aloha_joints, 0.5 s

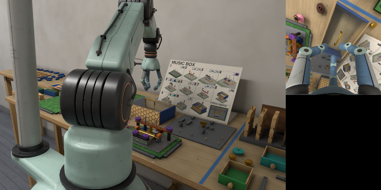R joints -28 50 58 -2 69 35, 580 301 168, -1 0 -100, 99 -13 -1, 34, tips 0 -25 147, 22 13 147, -22 13 147. Torso joints 322. Base. Camera -289 -337 466, 75 59 -30, 62 -78 1
[-0.480, 0.874, 1.013, -0.032, 1.199, 0.617, 0.24, 0.000, -0.025, 0.147, 0.022, 0.013, 0.147, -0.022, 0.013, 0.147, 0.322, 0.000, 0.000, 0.000]

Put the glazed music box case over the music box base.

[-0.479, 0.961, 0.901, -0.034, 1.215, 0.524, 0.24, 0.000, -0.024, 0.147, 0.022, 0.013, 0.147, -0.022, 0.013, 0.147, 0.322, 0.000, 0.000, 0.000]
